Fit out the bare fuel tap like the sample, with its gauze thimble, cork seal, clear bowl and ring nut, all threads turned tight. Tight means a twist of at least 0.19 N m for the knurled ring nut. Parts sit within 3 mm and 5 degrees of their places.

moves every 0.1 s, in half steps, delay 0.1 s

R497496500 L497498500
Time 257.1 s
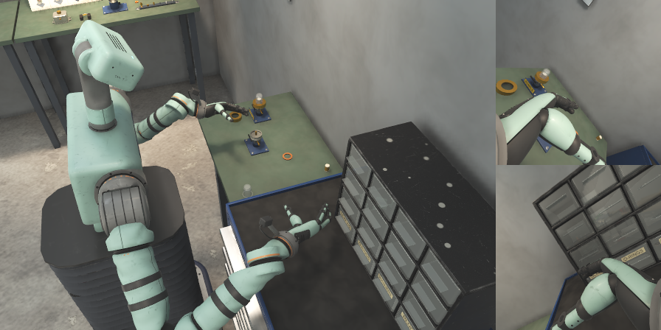C546 R529709413507520598600497493081t513490603i518589604m503590605e444732338 L485723525583509446451468419081t513510603i518411604m503411605e376755536

B499500495
B496499483
L497496500 B492498468
B488498454
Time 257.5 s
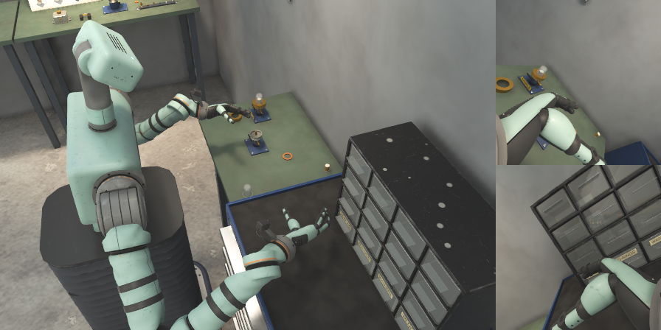C546 R526709405512520597599498488081t513490603i518589604m503590605e436732335 L487724520580509441447467422081t513510603i518411604m503411605e379755536

B486498443
B484498436
B483498432
B483497434
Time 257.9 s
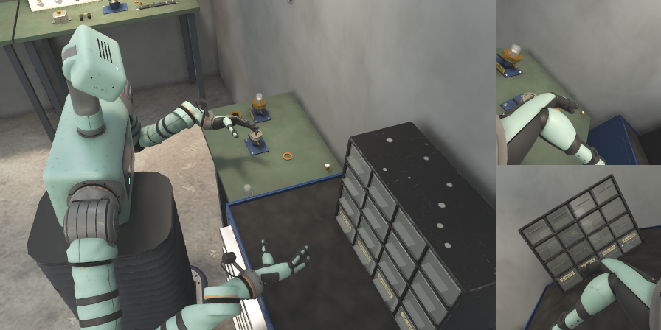C546 R508709378531519593595497469081t513490603i518589604m503590605e407732326 L492723497568509427433468433081t513510603i518411604m503411605e390755534

B485497440
B487498449
B490499461
B494499477
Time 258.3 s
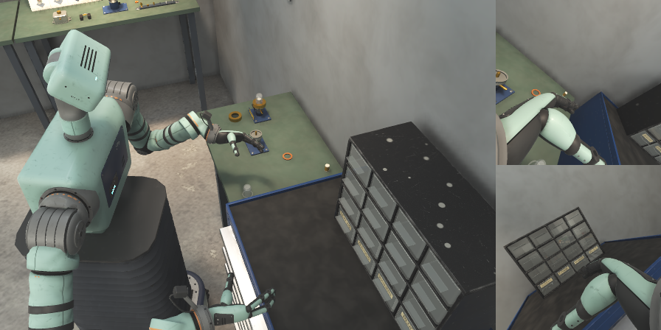C546 R490709358545519587589497455081t513490603i518589604m503590605e383732323 L493723478555509417423468445081t513510603i518411604m503411605e398755531

hold
hold
B500500500
Lm500502500
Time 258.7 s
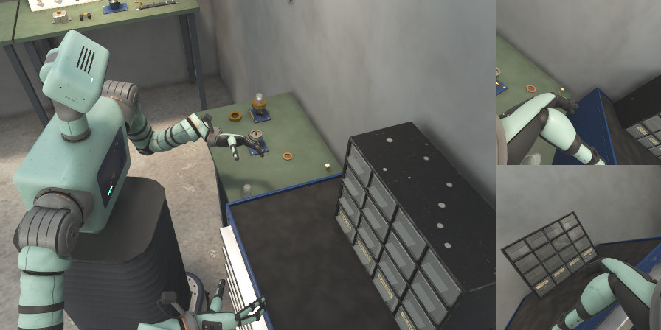C546 R489709356546520586588497453081t513490603i518589604m503590605e380732323 L494723477554509416422467446081t513510603i518411604m503411605e399755530

Li498500500m500517498
Li496500500m500540486
Li496500500m501548466
Li497500500m502535461
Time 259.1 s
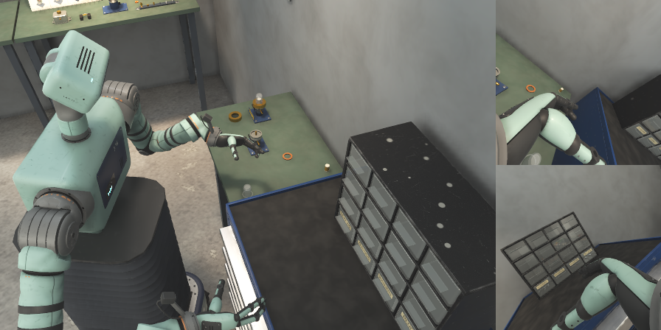C546 R488709356546520586588497453081t513490603i518589604m503590605e380732323 L493723477554509416422468446073t513510603i515411604m503439599e399755530

Lm502515471
Lm501503487
hold
Lm500500498
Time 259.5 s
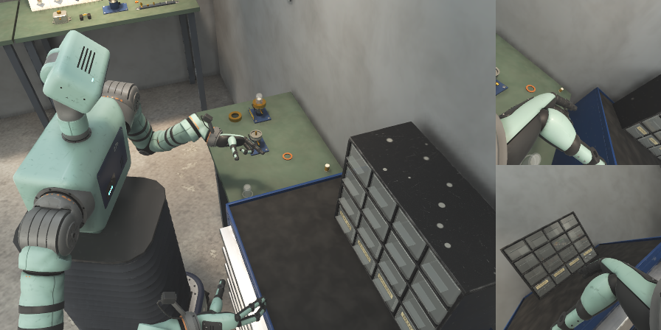C546 R488709356546520586588497453081t513490603i518589604m503590605e380732323 L493723477554509416422468446060t513510603i513411604m505463563e399755530

R498492503e498488493 L499500502m500500499
R498484503e494468485 Le490490500
R496476502e491452483 Le483480499
R497468500e491444483 Le478472498
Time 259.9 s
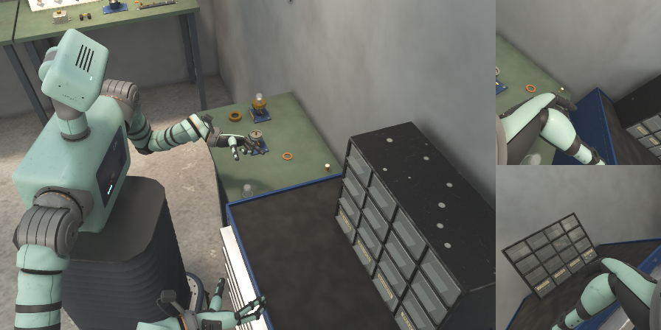C546 R488706356546519586588497453081t513490603i518589604m503590605e379725320 L494723477554509416422468446061t513511603i513411604m505463562e397753530

R497464500e494440485 Le476466499
R498464503e494440488 Le476462499
R499464502e494440488 Le477462497
R499464502e496442489 L499500502e480464497
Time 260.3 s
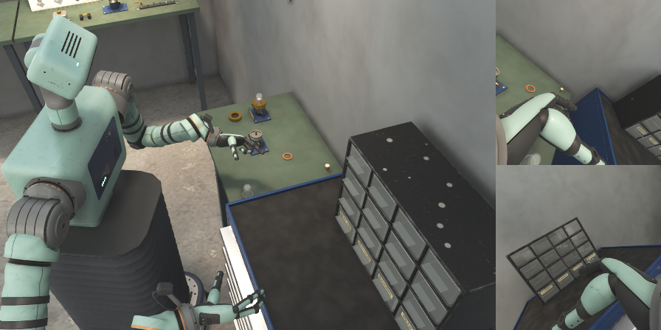C546 R488699356546519586588497453081t513490603i518589604m503590605e378715318 L493723477554509416422468446061t513511603i513411604m505463562e393747530

R499468502e497446490 L499498502e483468499
R499474502e497454490 Le487472500
R499482502e496464492 L499496502
R499490502e499472492
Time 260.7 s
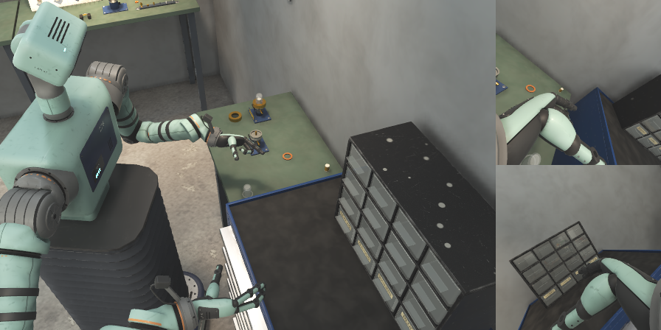C546 R488693356546519586588497453081t513490603i518589604m503590605e377702315 L493723477554509416422468446061t513511603i513411604m505463562e389739530

Re499486494
hold
hold
L507500508503500500500t500497501i500503501
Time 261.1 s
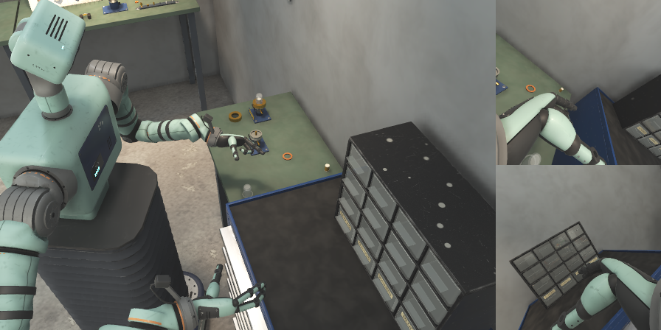C546 R488693356546520586588497453081t513490603i518589604m503590605e377700314 L493723477554509416422468446061t513511603i513411604m505463562e389739530

L517504514506500502500t500491501i500508501
L533512523510500503500t500489501i500511501
L548520530516500502500t500488500i500512500
L566528539522502504500t500489500i500512500
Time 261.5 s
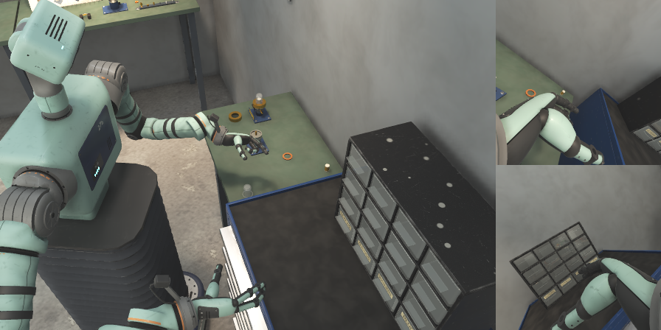C546 R488693356546520586588497453081t513490603i518589604m503590605e377700314 L501727481554517417423471444044t513500605i513423605m505463562e396737534

L577532548526502505500t500488500i500513500
L582534551529500505500t500487500i500512500
L585536551531500506500t500494500i500504500e578464530
L585536551529500508500t500501500i500501500
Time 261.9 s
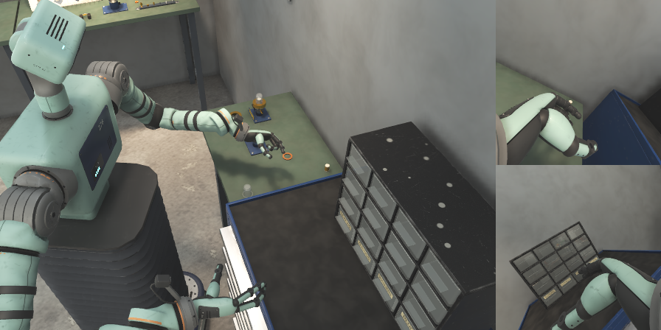C546 R488693356546520586588497453081t513490603i518589604m503590605e377700314 L517735490552534421423479440025t513487605i513436605m505463562e408732540

L585538551528500507500t500499500i500502500
L584538548529500505500t500497500
L584538548531500506500
L579536542528500507500i500502500
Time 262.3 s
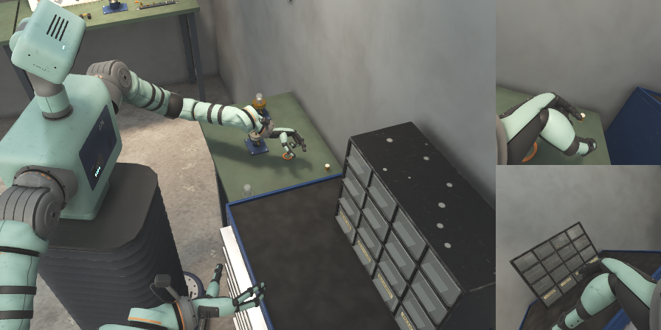C546 R488693356546520586588497453081t513490603i518589604m503590605e377700314 L539746503549555432423490437022t513485605i513438605m505463562e429722543

L570534534528500507500t500494499i500507499m500500499
L556530523523500506500t500499500i500501500m499500500
L540524511518500504500t500499500m499500500
R497496500 L523516503513500503500m500500501
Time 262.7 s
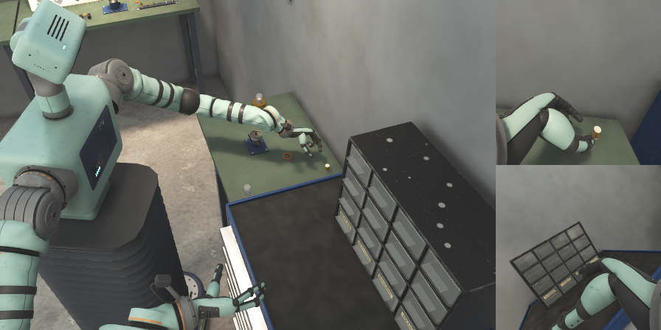C546 R488693356546520586588497453081t513490603i518589604m503590605e377700314 L551753508546566441423497436017t513482604i513441605m505463562e440717539

L510508497509500502500
L502502497i499499500
hold
hold
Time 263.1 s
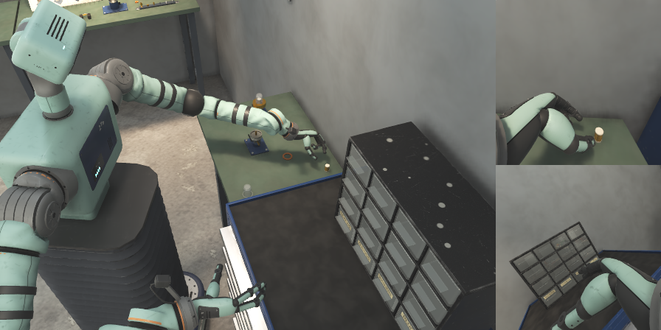C546 R488693356546520586588497453081t513490603i518589604m503590605e377700314 L554755508546570445423500436019t513483604i513439605m505463563e444716535

hold
hold
L497496500
L496494502
L496494502
L497496500
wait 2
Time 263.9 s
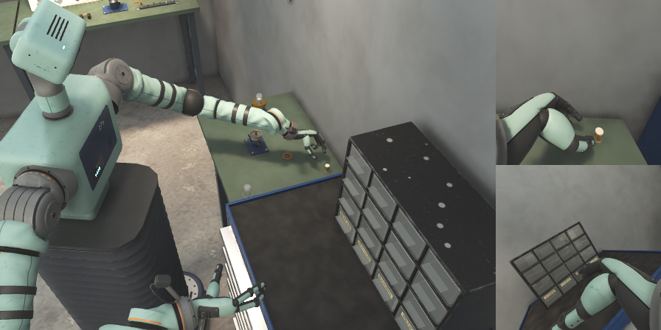C546 R488693356546520586588497453081t513490603i518589604m503590605e377700314 L553755508546570445423500436019t513483604i513439605m505463563e443716535

L502502497t500498500i500502500
L507510491t500493499i501506499m500500498
L514520483t500498500i500501500m500500499
L519530479t500495499i500505499m500500499
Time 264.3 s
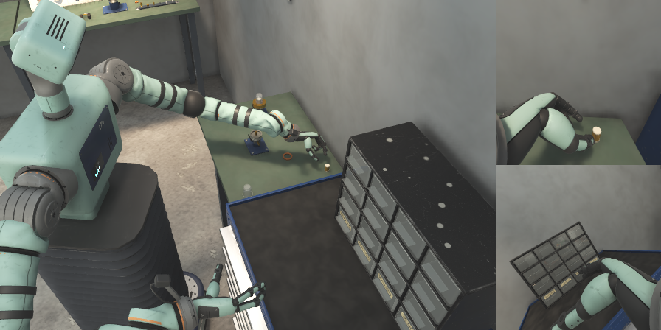C546 R488693356546520586588497453081t513490603i518589604m503590605e377700314 L555758506545570444423499436013t513479604i513442605m505463562e446716532

L519528479501500498500t500502500i500498500m500500501
L516522482
L510514487i500498501
L504504495
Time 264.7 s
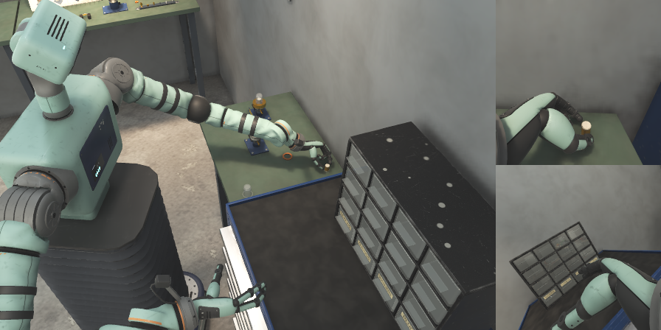C546 R488693356546520586588497453081t513490603i518589604m503590605e377700314 L559763502546570445423500436015t513480604i513441605m505464562e450715525

L498500499
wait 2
Lt500498501i500503500
Lt500496501i500506500
Lt500496500
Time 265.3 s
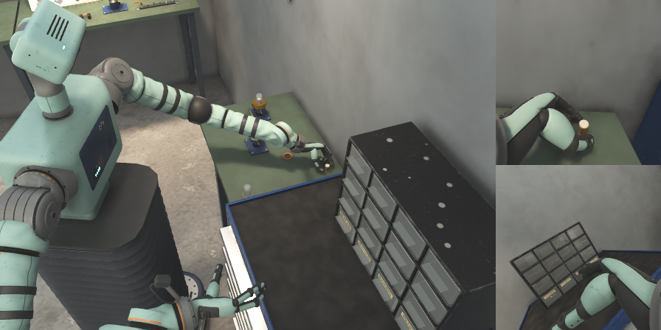C546 R488693356546520586588497453081t513490603i518589604m503590605e377700314 L560764502546570445423500436015t513480605i513442606m505464562e451715524

Lt500494500i500506500
Lt500496499i500504499
Lt501492498i501507498m500500498
L499496502t500500499i500501500m499500500
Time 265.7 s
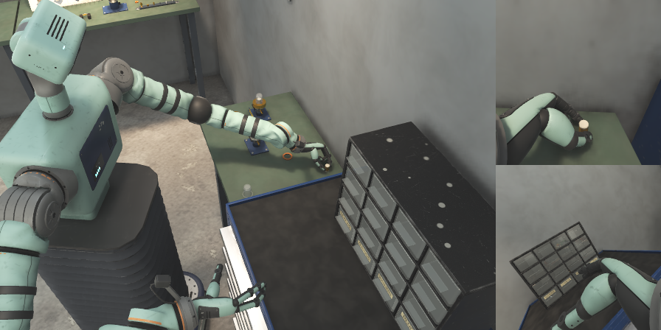C546 R488693356546520586588497453081t513490603i518589604m503590605e377700314 L560764502546570445423500436006t513474604i513448605m505464562e451715524

L499488502500502500500t500497499i501504499
L495480503t500493499i501508498m500500498
L480470510500502500500t500490498i501511497
L464464520500504500500i501509497m501500497e468504557
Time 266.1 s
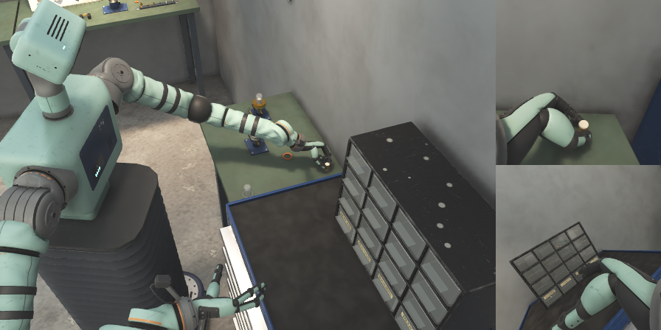C546 R488693356546520586588497453081t513490603i518589604m503590605e377700314 L559761502545570444422500437004t513473604i514450605m505463561e449715527

L444460532498506499500m500500497
L424464542498508499500t501494498i501506498
L412468551500510500500t501496499i501504499m500500497
L407472554499510502500t500497499i500503499
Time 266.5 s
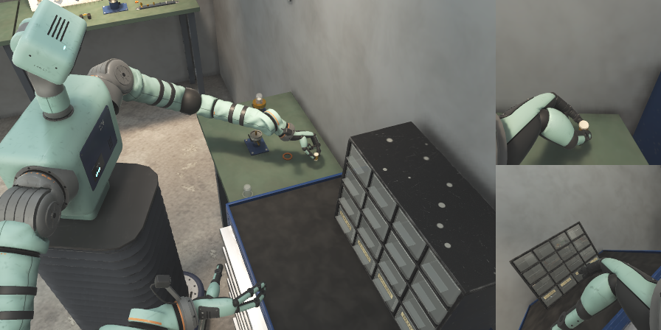C546 R488693356546520586588497453081t513490603i518589604m503590605e377700314 L545753510543570443420501441004t513473604i513451605m505463558e435716545

L405474553499510502500t500498500i500502500m500500499
L405474553500510500500i500501500m500500501e420456580
L404476552500510500500t500499500m500500502
L402476553497510500500m500500503
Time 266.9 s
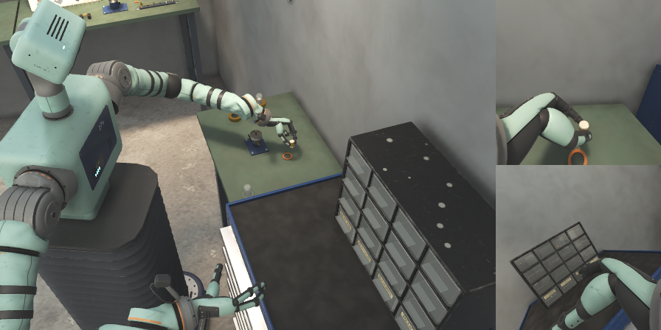C546 R488693356546520586588497453081t513490603i518589604m503590605e377700314 L525748522539570440416501446005t513474605i513450606m505463557e416708563

L405476553497510500500
L412478551499510502500i500501500m500500502
L428486540499510502500
L444492530m500500501
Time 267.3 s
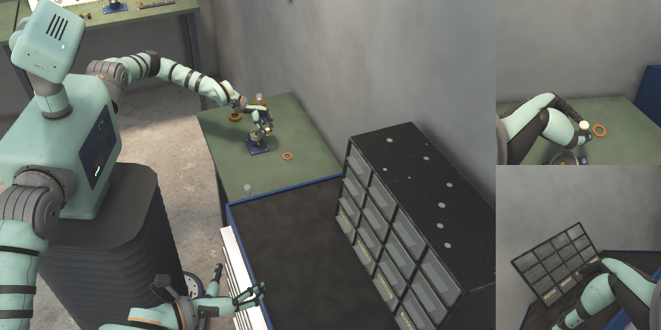C546 R488693356546520586588497453081t513490603i518589604m503590605e377700314 L507744532535570438413500451005t513474605i513450606m505463559e404696572

L465496518500504500500m500500501
L483500509
L492502504500502500500m500500501
hold
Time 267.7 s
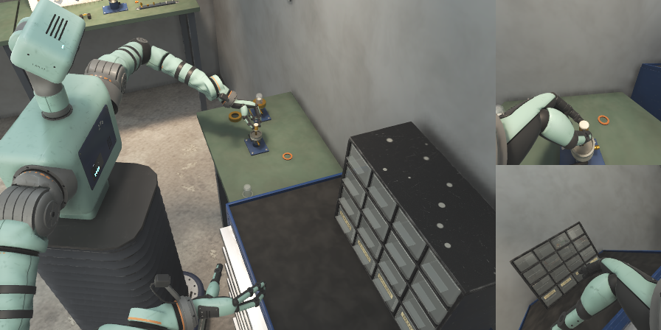C546 R488693356546520586588497453081t513490603i518589604m503590605e377700314 L499744536532570436411500455005t513474605i513449606m505463560e398688575

hold
hold
L500498500501500498500
L500500500
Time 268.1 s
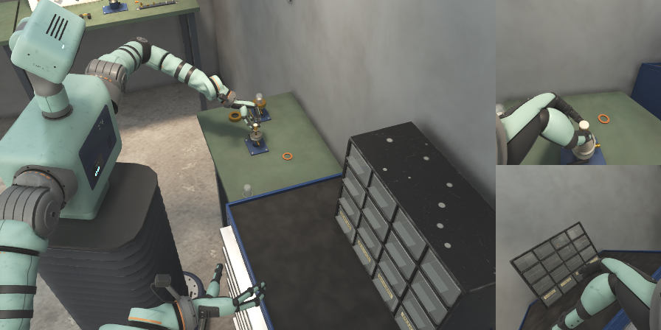C546 R488693356546520586588497453081t513490603i518589604m503590605e377700314 L499744536533570436411501455005t513474605i513449606m505463561e398688575

L500504500501500496500t500500499
L497510500
L497512500502500497500t500499500
L498514499t500499500
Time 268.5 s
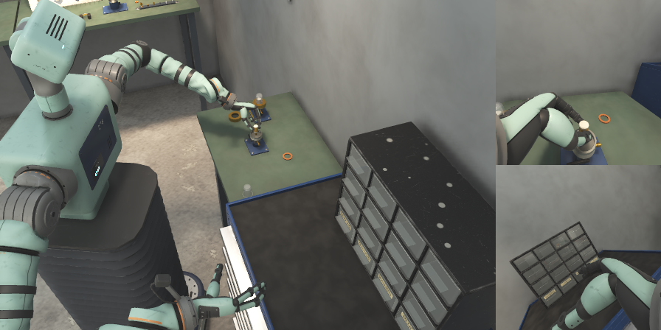C546 R488693356546520586588497453081t513490603i518589604m503590605e377700314 L499747536534570437411503455006t513475604i513449606m505463561e397692574

L500512500
L497508500
L497504500
hold
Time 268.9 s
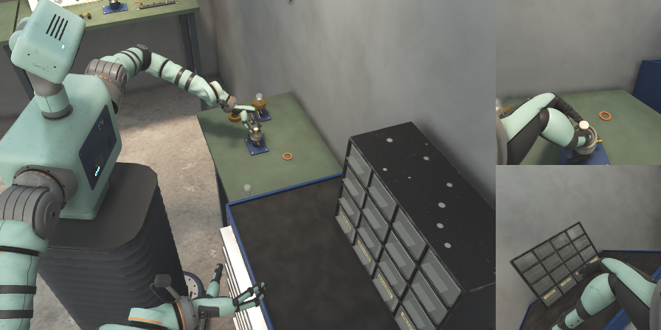C546 R488693356546520586588497453081t513490603i518589604m503590605e377700314 L499749536534570437411503455005t513475604i513449606m505463561e397694573

hold
hold
L498498499500498500500i500501500
L497496500500496500500t500499500i500501500
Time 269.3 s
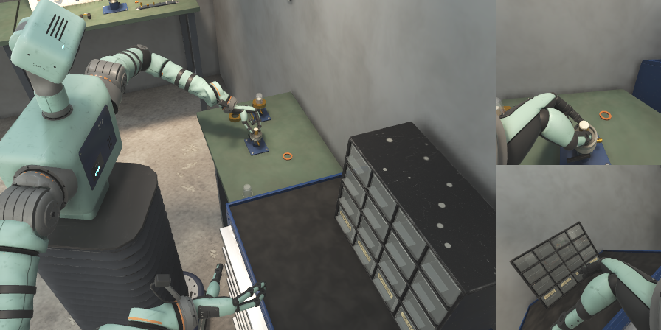C546 R488693356546520586588497453081t513490603i518589604m503590605e377700314 L499749536535570438411503454005t513475604i513449606m505463561e397695573

Lt500501500i500499500
Lt500502500i500498500
L496492505t500503500i500497500
L494484508t500504500i499496500
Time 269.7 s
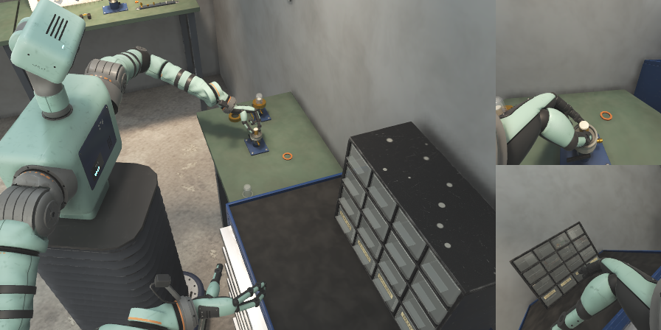C546 R488693356546520586588497453081t513490603i518589604m503590605e377700314 L499749537535570438412503453008t513476604i513448606m505463561e396695573

L494472508504502501500t500508500i499490499m500500501
L497464508510504503500t500513500i500486499
L507462501518508506500t500512500i500486500
L519466489524510508500t500507500i500491500
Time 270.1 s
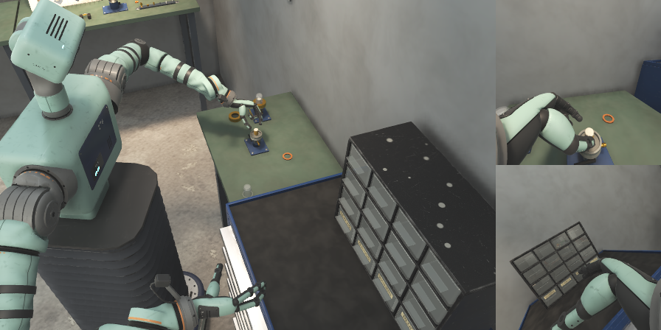C546 R488693356546520586588497453081t513490603i518589604m503590605e377700314 L499743538531576443410505457026t512487605i513435605m505463562e398686576

L536480477528512509500
L550496465530514511500i500499500
L559506460531514512500
L562514457531514512500
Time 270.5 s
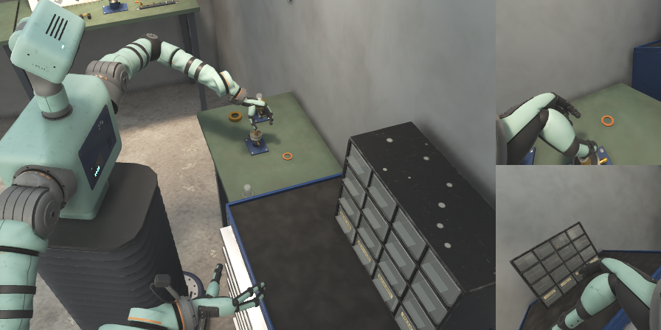C546 R488693356546520586588497453081t513490603i518589604m503590605e377700314 L509742532520589459406506467030t512490605i512431605m505463562e413686573

L563516455533514513500
L561518454534514512500
L553522458533514510500
L544528466530514511500
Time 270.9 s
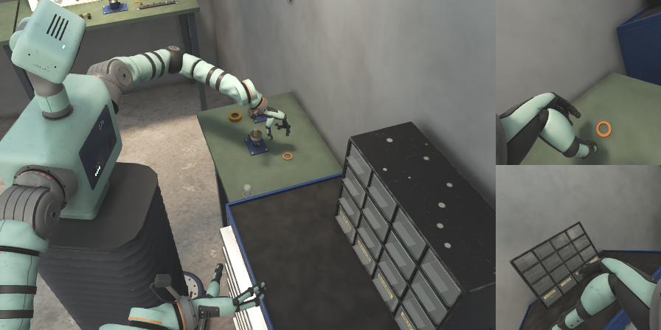C546 R488693356546520586588497453081t513490603i518589604m503590605e377700314 L522748523508598481402503479030t512490605i513431606m505463562e432694563

L530530475527512508500
L518528484523510506500
L506522492516508505500
L498514499510504503500
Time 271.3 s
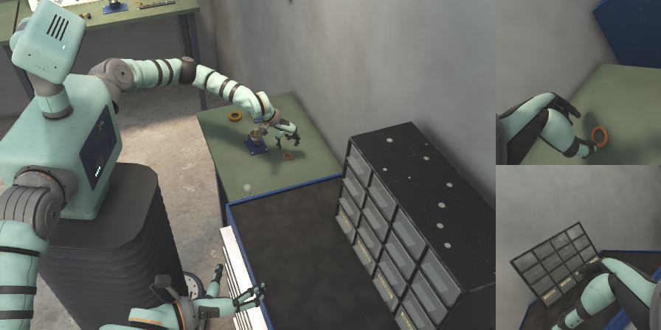C546 R488693356546520586588497453081t513490603i518589604m503590605e377700314 L527755519501600498401500487030t512490605i513431606m505463562e440698555

L497504500
L499500502502500501500
L499498502
hold
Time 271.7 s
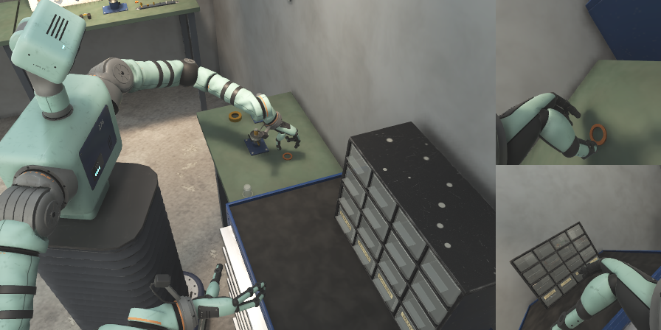C546 R488693356546520586588497453081t513490603i518589604m503590605e377700314 L527756520500600500401500488030t512490605i513431606m505463562e441698554

L497498500t500498500i500502500
L497504500t500496500i500504500
L497512500t500498500i500502500
L499522502t500496500i500503500
L499530502t500501500i500499500
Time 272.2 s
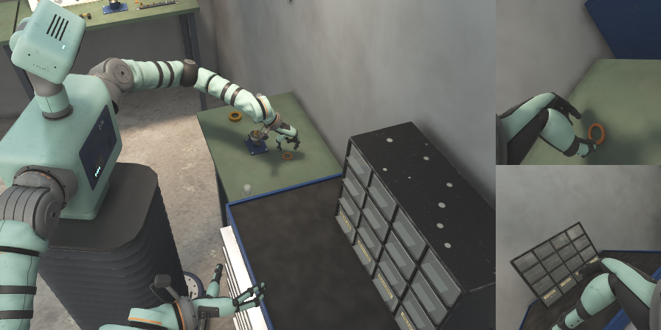C546 R488693356546520586588497453081t513490603i518589604m503590605e377700314 L527757519500600500401500488026t513488605i513434606m505463562e441699554

L498530499t500501500
L500526500i500499500
L497516500
L497506500
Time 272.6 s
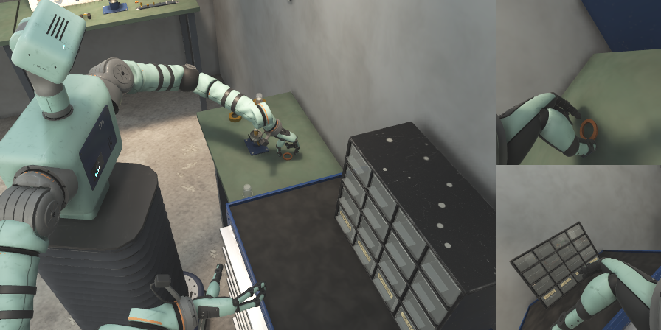C546 R488693356546520586588497453081t513490603i518589604m503590605e377700314 L527765519500600500401500488027t512488605i513433606m505463562e440703551

hold
hold
hold
L499498502t500495500i500505500
hold
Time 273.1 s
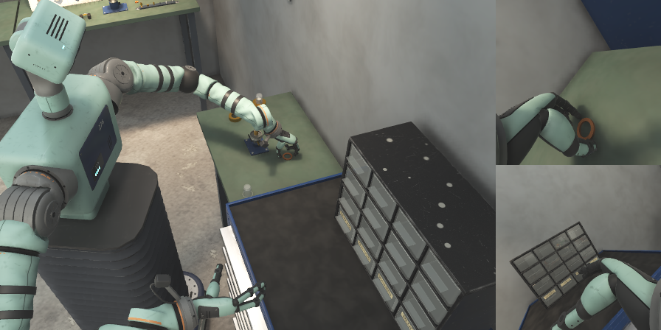C546 R488693356546520586588497453081t513490603i518589604m503590605e377700314 L527765519500600500401500488026t512488605i513434606m505463562e440703551

Lt500495500i500505500
Lt500495500i500506500
Lt500495500i500506500
Li500507500
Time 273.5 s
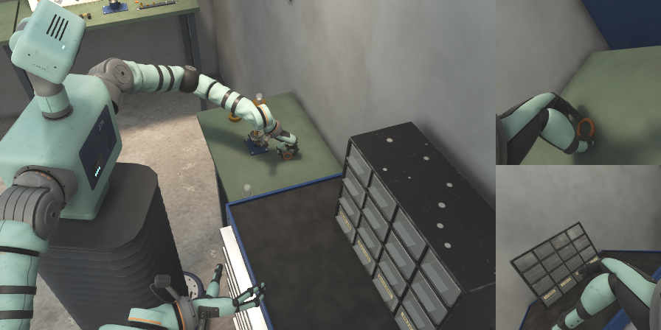C546 R488693356546520586588497453081t513490603i518589604m503590605e377700314 L527765520500600500401500488018t513482605i512439606m505463562e440703551

Lt500498499i500504499
Lt500495499i501507498m500500499
Lt500493498i501507498m500500497
Lt500492499i501507499
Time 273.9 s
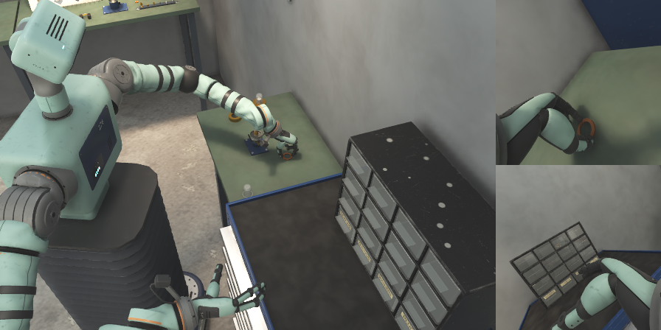C546 R488693356546520586588497453081t513490603i518589604m503590605e377700314 L527765520500600500401500488015t512481604i513442605m505463561e441703551

Lt501494499i501506499m500500497
Lt501494499i501506499m500500497
Lt501493498i501507498
L497496500t501492498i501508498m500500497
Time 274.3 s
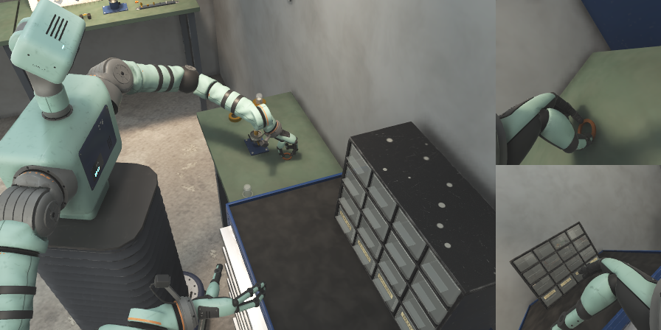C546 R488693356546520586588497453081t513490603i518589604m503590605e377700314 L527765520500600500401500488011t513478604i513445605m506463557e441703551

L496488502
L491470505498502499500
L477450513m500500498
L460436522500502500500e474454546
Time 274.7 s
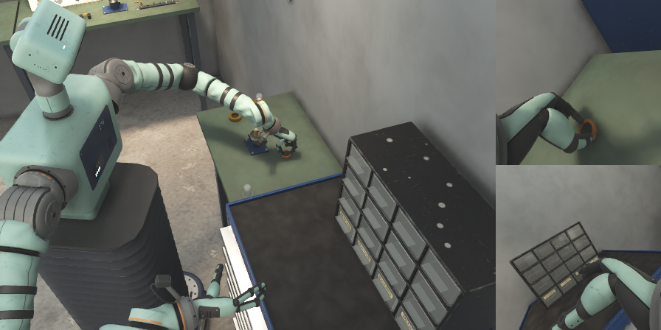C546 R488693356546520586588497453081t513490603i518589604m503590605e377700314 L525759521500600500401500488011t513478604i513445605m506463555e438700555

L443428531500504500500
L430428537500506500500
L425426540500506500500m500499499
L428436540499506502500
